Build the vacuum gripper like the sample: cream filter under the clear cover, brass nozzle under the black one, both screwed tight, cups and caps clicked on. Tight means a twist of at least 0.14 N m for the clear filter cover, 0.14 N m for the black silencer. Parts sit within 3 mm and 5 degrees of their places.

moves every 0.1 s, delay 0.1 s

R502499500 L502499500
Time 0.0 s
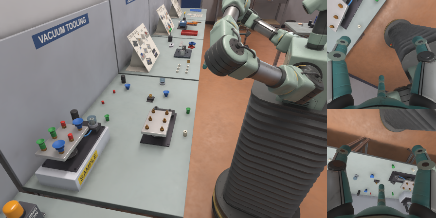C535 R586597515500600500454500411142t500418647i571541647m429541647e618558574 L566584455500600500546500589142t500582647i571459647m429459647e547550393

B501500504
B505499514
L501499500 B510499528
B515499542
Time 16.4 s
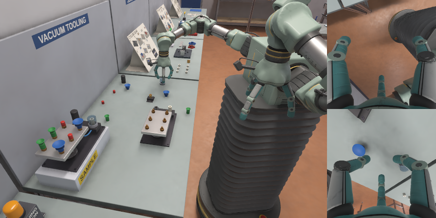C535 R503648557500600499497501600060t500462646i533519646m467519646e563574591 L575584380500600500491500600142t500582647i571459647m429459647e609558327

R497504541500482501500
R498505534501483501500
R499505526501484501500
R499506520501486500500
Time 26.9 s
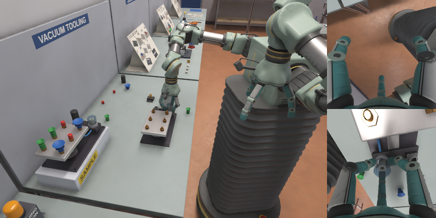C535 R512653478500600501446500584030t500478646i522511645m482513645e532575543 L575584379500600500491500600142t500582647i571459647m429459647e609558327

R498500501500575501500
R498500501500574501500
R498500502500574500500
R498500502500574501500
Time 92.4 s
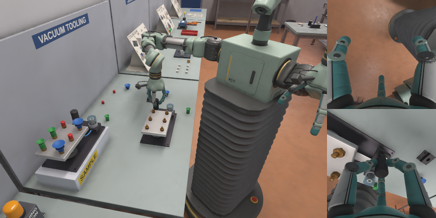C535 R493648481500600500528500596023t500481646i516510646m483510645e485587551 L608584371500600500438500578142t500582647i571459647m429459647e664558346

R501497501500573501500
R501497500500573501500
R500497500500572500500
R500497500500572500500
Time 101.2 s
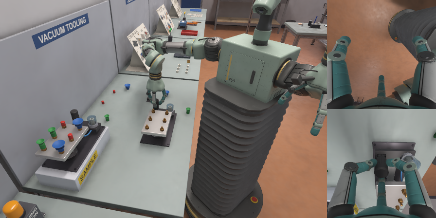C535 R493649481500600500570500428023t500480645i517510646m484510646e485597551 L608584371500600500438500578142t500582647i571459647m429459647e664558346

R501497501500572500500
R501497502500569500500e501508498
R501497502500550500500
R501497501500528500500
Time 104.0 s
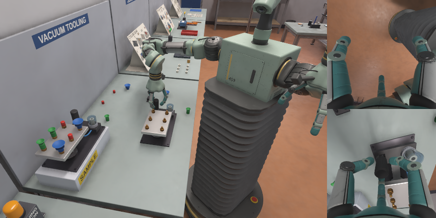C535 R493649481500600500574500432041t500472647i525514646m475514647e485596551 L608584371500600500438500578142t500582647i571459647m429459647e664558346

R501499501500427500500
R501498501500427500500
R501498501500428500500
R501498501500428500500
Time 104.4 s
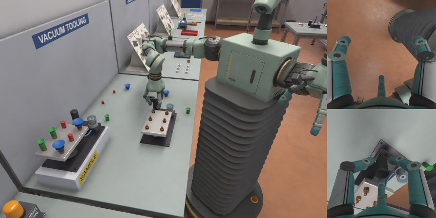C535 R493649481500600500600500509041t500472647i525515646m475514647e485593551 L608584371500600500438500578142t500582647i571459647m429459647e664558346

R501499500500427500500
R500499500500427500500
R500499501500427500500e499488499
R501499501500428500500
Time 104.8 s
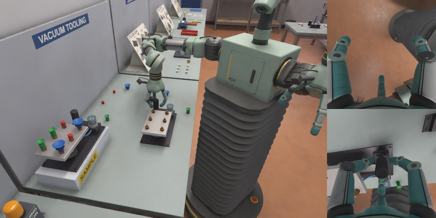C535 R493649481500600500568500573041t500472647i525515646m475514647e485591551 L608584371500600500438500578142t500582647i571459647m429459647e664558346

R501499501500428500500
R501499501500427500500
R501499501500427499500
R501498501500427499500
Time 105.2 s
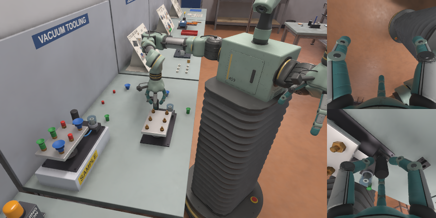C535 R493649481500600500492500600041t500472647i525515646m475514647e485587551 L608584371500600500438500578142t500582647i571459647m429459647e664558346

R500499501500428500500
R500498500500428500500
R501499500500427500500
R501499500500427500500
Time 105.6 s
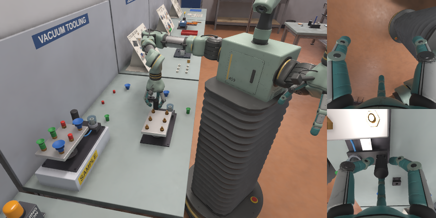C535 R493649481500600500421500561041t500472647i525515646m475514647e485585551 L608584371500600500438500578142t500582647i571459647m429459647e664558346

R501499501500440500500e500490498
R501499501500462500500
hold
hold
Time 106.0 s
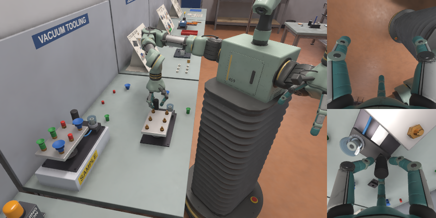C535 R493649481500600500400499502041t500472647i525515646m475514647e485582550 L608584371500600500438500578142t500582647i571459647m429459647e664558346

hold
hold
Rt500504500i497498500m503498500
Rt500505500i491495500m509495500
Rt500505500m506497500
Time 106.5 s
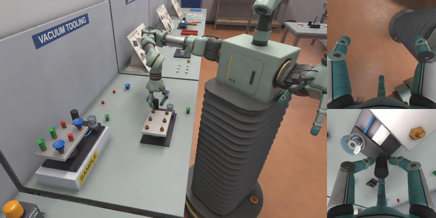C535 R493649481500600500400500501037t500474647i523514646m477513647e485581550 L608584371500600500438500578142t500582647i571459647m429459647e664558346

Rt500505500i496498500m504497500
Rt500505500m501500500
Rt500505498i493496497m508496497
Rt500515492i479488488m521488488
Rt500523487i470482479m530482479
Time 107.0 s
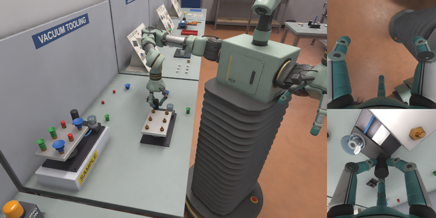C535 R493649481500600500400500501024t500480646i517510646m483510646e485582550 L608584371500600500438500578142t500582647i571459647m429459647e664558346

R500498501500503500500t500521488i472483480m528483480
R501498501500521500500i473484481m528484481
R501498501500543500500
R501498500500560500500
R501498500499567500500
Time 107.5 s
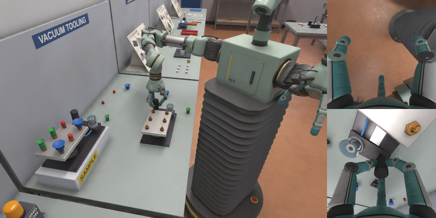C535 R493649481500600501404500529023t500480646i517509646m484510646e485583551 L608584371500600500438500578142t500582647i571459647m429459647e664558346

R501498500499569500500i471485480m527483480
R501498500500569501500
R501498500500569500500
R501498500500569500500
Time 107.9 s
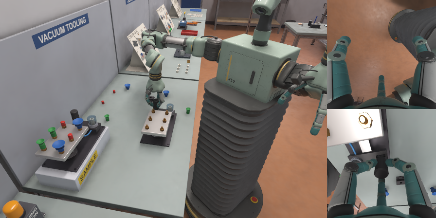C535 R493649481500600500444500583023t500480646i516509646m484510646e485585551 L608584371500600500438500578142t500582647i571459647m429459647e664558346

R501497500500569500500e499504500
R501497500500569500500t500522488i471484479m529483479
R500497500500569501500
R500498500500570501500
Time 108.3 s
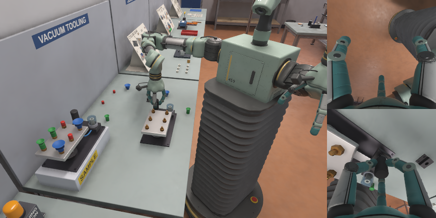C535 R493649481500600500520500598023t500480645i517509646m484510646e485588551 L608584371500600500438500578142t500582647i571459647m429459647e664558346

R500497500500570501500
R500497500500570500500
R500497500500569500500
R500497500500569500500
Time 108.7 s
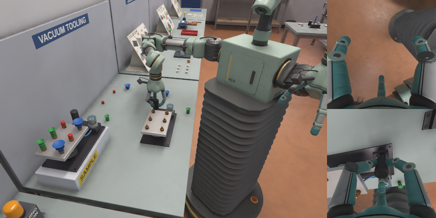C535 R493649481500600500589500546023t500481645i517509646m484510646e485591551 L608584371500600500438500578142t500582647i571459647m429459647e664558346

R500497500500569501500
R500497501500570501500t500521489m528482480
R500497501500570501500
R500497501500568501500e500507499
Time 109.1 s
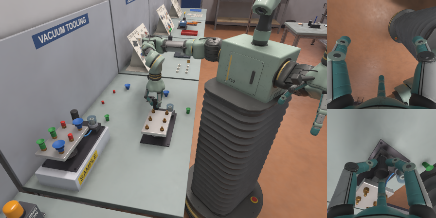C535 R493650481500600500598500479023t500481645i517509646m484510646e485594551 L608584371500600500438500578142t500582647i571459647m429459647e664558346

R500497500500557501500
R500497501500544500500i470486480m526481481
R501497501500530500500i468488480m524480481
R501497502500521500500i467490480m522479482
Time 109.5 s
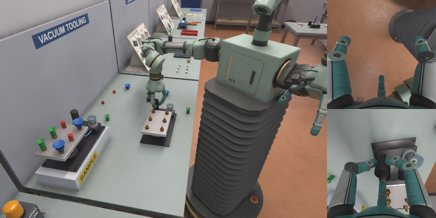C535 R493650481500600500559500419023t500480646i520506646m487512645e485597551 L608584371500600500438500578142t500582647i571459647m429459647e664558346

R502497501500514500500
R502497501500510500500t500520489i467492480m521478482
R502497501500507500500
Rt501520489i466493480m520477482
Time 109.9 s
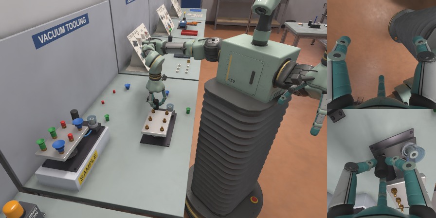C535 R493650481500600500546500411023t500480646i519506646m487512645e485597551 L608584371500600500438500578142t500582647i571459647m429459647e664558346

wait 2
Rt501520489i465494479m520476482
hold
Rt501521489i465495479m519475482
hold
R501497501t501511495i481495491m512488492
Rt500499500i500499500m501500500
Rt500498500i501501500m499500500
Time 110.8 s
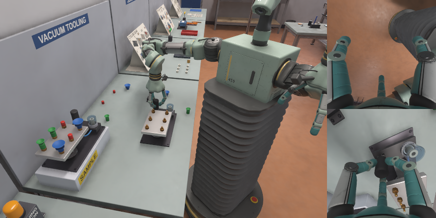C535 R493649481500600500544500410025t500480646i520506646m486514646e485597551 L608584371500600500438500578142t500582647i571459647m429459647e664558346

Rt500497500i502502500m498500500
Rm498500500
Ri501501500
Rm499500499
Rt500501500
hold
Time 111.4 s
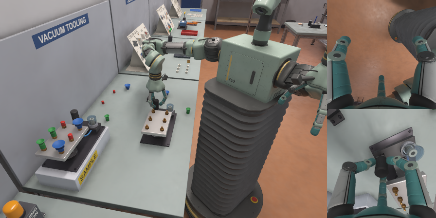C535 R493649481500600500543500410030t500477646i522508646m484515646e485597551 L608584371500600500438500578142t500582647i571459647m429459647e664558346

Rt500499500i501502500m497500500
Ri500503500m496499501
Ri500503500
Rt500499501i500502500m497499501
Ri500502500
R501497501t500495500i503503500m495501500
R501489501500501500500t500495500
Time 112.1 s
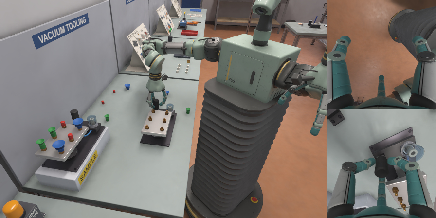C535 R493649481500600500543500410034t500475647i522512646m479513647e485597550 L608584371500600500438500578142t500582647i571459647m429459647e664558346

R500477501500502501500i503502500
R492464504
R482458508
R464468515500502500500
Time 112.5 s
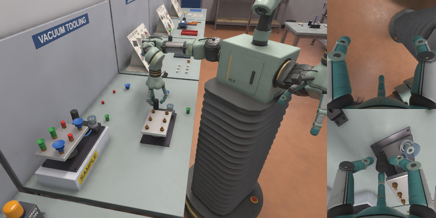C535 R492643481500600500542501409042t500471647i525514646m475514646e485595550 L608584371500600500438500578142t500582647i571459647m429459647e664558346

R450484521
R440500525500502500500
R435510527
R435514527500502501500
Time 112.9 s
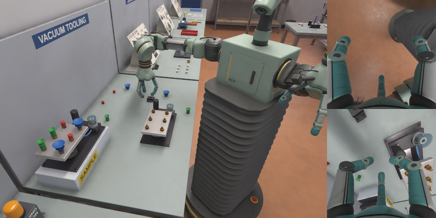C535 R475637488500600500540500408043t500471647i526514646m475514646e488590557 L608584371500600500438500578142t500582647i571459647m429459647e664558346

R435516527
R436516527500502501500
R435516527
R435516527500502501500
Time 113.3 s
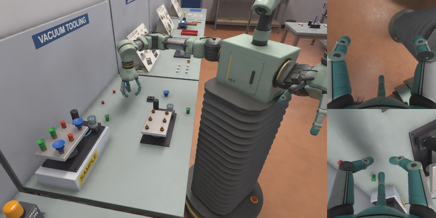C535 R453642497500600500538500407043t500471647i526514646m475514646e488591557 L608584371500600500438500578142t500582647i571459647m429459647e664558346

R436516526
R439515525501502502500
R444514522
R451513520501502502500
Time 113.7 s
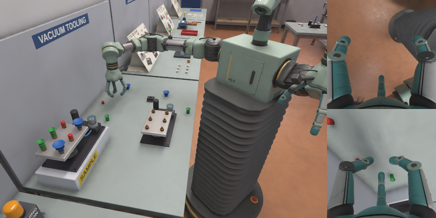C535 R432648505500600500536500407043t500471647i526514646m475514646e485592550 L607584371500600500438500578142t500582647i571459647m429459647e664558346

R458513517
R466513513500502502500
R473513510
R480514507
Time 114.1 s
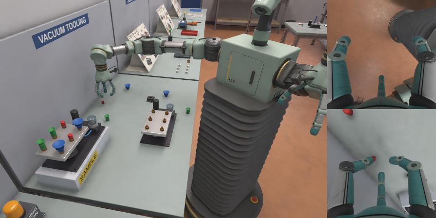C535 R419652511500600500534500406043t500471647i526514646m475514646e482593543 L607584371500600500438500578142t500582647i571459647m429459647e664558346

R485514506500501501500
R490514504
R494513503
R498509502
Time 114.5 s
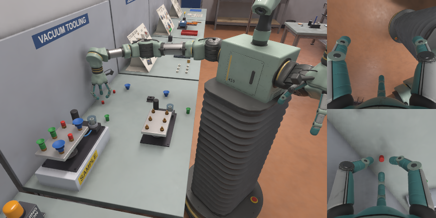C535 R412658513499600500533500406043t500471647i526514646m475514646e480596536 L608584371500600500438500578142t500582647i571459647m429459647e664558346

hold
hold
hold
hold
hold
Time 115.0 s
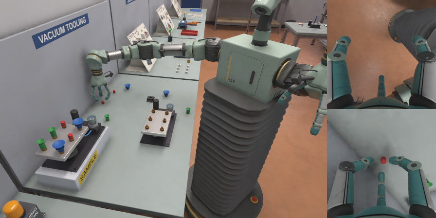C535 R412660513499600500533501406043t500471647i526514646m475514646e480597535 L608584371500600500438500578142t500582647i571459647m429459647e664558346

hold
R502498499
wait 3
R503506498500501500500
R504513496
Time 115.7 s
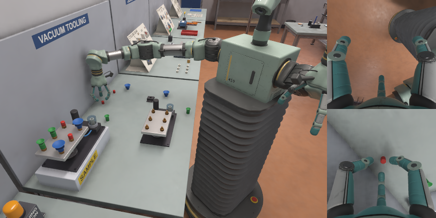C535 R412660513499600500533501406043t500471647i526514646m475514646e480597535 L608584371500600500438500578142t500582647i571459647m429459647e664558346

R504518496500500499500
R503517498500500499500
R502511500
hold
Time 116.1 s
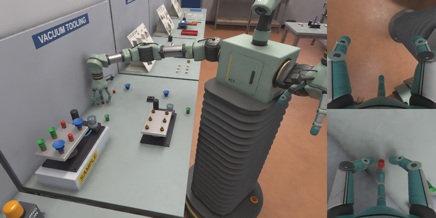C535 R412665512500600500533500405043t500471647i526514646m475514646e480599534 L608584371500600500438500578142t500582647i571459647m429459647e664558346

hold
R502499500
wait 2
Rt500508500i493496500m507496500
Rt500512500i490495500m510494500
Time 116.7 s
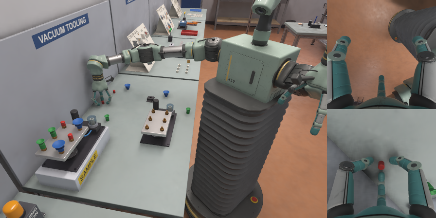C535 R412666512500600500532500405042t500471647i525514646m475514646e480600533 L608584371500600500438500578142t500582647i571459647m429459647e664558346

Rt500512500i490494500m510494500
Rt500511500i489494500m511494500
Rt500503499i496498499m504498499
Rt500507497i491495496m509495496
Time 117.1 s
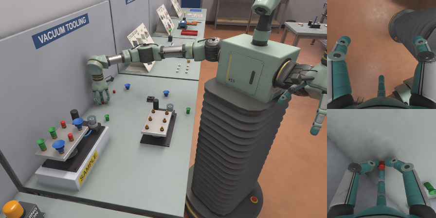C535 R413666512500600500532500405014t500486647i514508647m487507647e480600533 L608584371500600500438500578142t500582647i571459647m429459647e664558346

Rt500504499i495498498m504498498
Rt500508497i490495495m510495495
Rt500512494i485491491m515491491
Ri484490490m517491490
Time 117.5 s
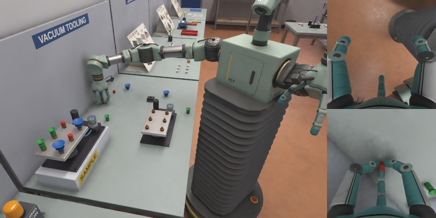C535 R412666512500600500532500405011t500487646i512507646m488507646e480600533 L608584371500600500438500578142t500582647i571459647m429459647e664558346

R504494498500497500500
R507487496500492500500
R516479488500488500500t500511494
R528474479500486500500
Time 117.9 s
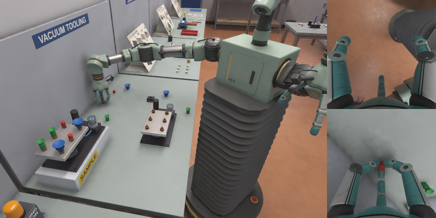C535 R414664511500600500539500408010t500488646i512507646m488506646e480599536 L607584371500600500438500578142t500582647i571459647m429459647e664558346

R540473471500485500500
R548474466500484500500
R552474462500484499500
R553475461500484499500
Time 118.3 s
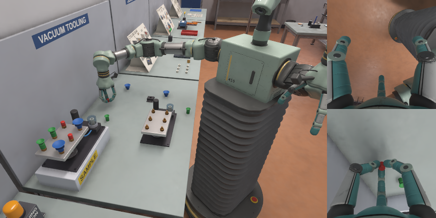C535 R426656502499600500553501415010t500488646i512507646m488506646e482596543 L608584371500600500438500578142t500582647i571459647m429459647e664558346

R553475460500484499500
R553475461499484499500
R553475460499484499500
R553475460499484499500
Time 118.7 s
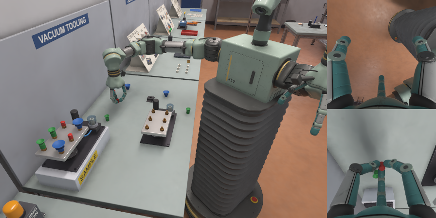C535 R445647487499600500569501428010t500488646i512507646m488506646e483593546 L608584371500600500438500578142t500582647i571459647m429459647e664558346

R552475460500484499500
R552475461500485499500
R552475461500485500500
R552476461500484500500
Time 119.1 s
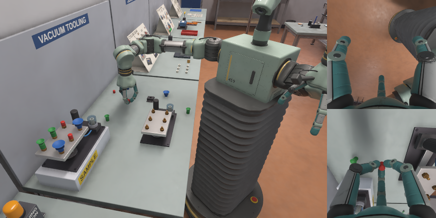C535 R462639473500600500581500441010t500488646i512507646m488506646e481590541 L608584371500600500438500578142t500582647i571459647m429459647e664558346

R552475461500484500500e490487466
R552475461500484499500
R552475462500485499500
R552476462500484499500
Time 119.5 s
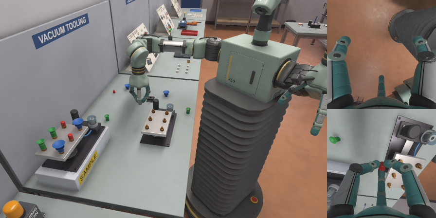C535 R477632462499600500589501455010t500488646i512507646m488506646e479587532 L608584371500600500438500578142t500582647i571459647m429459647e664558346

R549478464500484499500
R544481467500484500500
R538486472500485500500
R533491476500484500500
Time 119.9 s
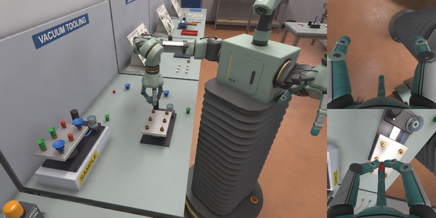C535 R492626449499600500596501472010t500488646i512507646m488506646e477583518 L608584371500600500438500578142t500582647i571459647m429459647e664558346

R527498481500484499500
R522504485499484499500
R517510489499485499500
R513515492499487500500
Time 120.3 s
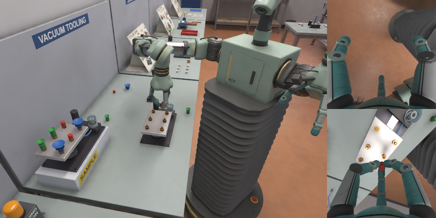C535 R501626443500600500599500490010t500488646i512507646m488506646e477581507 L608584371500600500438500578142t500582647i571459647m429459647e664558346

R509518495500489500500
R505519497500492500500
R503515499500495500500
hold
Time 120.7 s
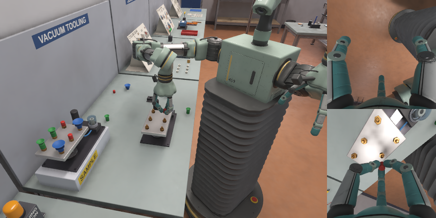C535 R504632440500600500600500502010t500488646i512507646m488506646e477585504 L608584371500600500438500578142t500582647i571459647m429459647e664558346

hold
hold
R500499502
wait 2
Ri485490491m517492490
hold
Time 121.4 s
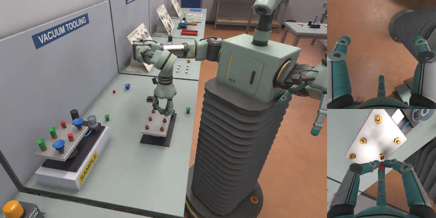C535 R504633440500600500600500503010t500488646i512507646m488506646e477586504 L608584371500600500438500578142t500582647i571459647m429459647e664558346

R499499502
hold
hold
R500499502
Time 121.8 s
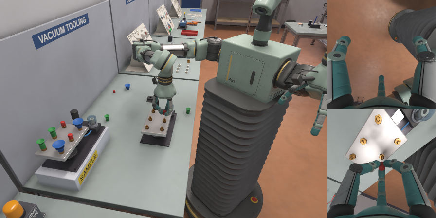C535 R504633440500600500600500503010t500488646i512507646m489507646e477586504 L608584371500600500438500578142t500582647i571459647m429459647e664558346

hold
hold
R501504502
R501509502
R501513502500504500500
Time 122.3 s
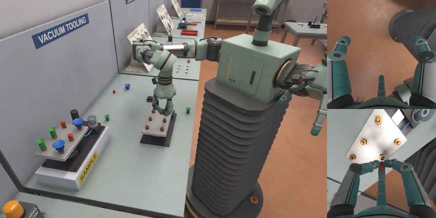C535 R504634441500600500600500503010t500488646i512507646m489507646e477586504 L608584371500600500438500578142t500582647i571459647m429459647e664558346

R501514502500509500500
R501512502500513500500m515491491
R500508502499515500500
R500506502499515500500
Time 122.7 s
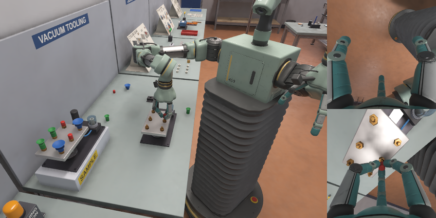C535 R504639441500600500600500493010t500488646i512507646m489507646e477590505 L608584371500600500438500578142t500582647i571459647m429459647e664558346

R500504502500515500500
R500504501500515500500
R501504501500514500500
R501503501500510500500
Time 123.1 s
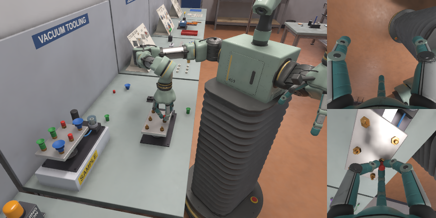C535 R504640441500600500597500476010t500488646i512506646m489507646e477593505 L608584371500600500438500578142t500582647i571459647m429459647e664558346

hold
R500499501500502500500
hold
hold
